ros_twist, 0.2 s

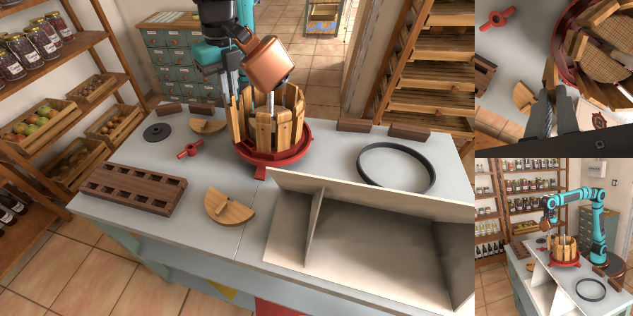R 728 -121 226, 0 0 -100, -37 93 0, 8. Camera 1179 -123 508, -68 0 -74, 11 99 -10

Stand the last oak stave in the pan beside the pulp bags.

twist: {linear: {x: -0.017, y: 0.081, z: -0.045}, angular: {x: -0.04, y: 0.00, z: 0.28}}
gripper: {position: 0.000}
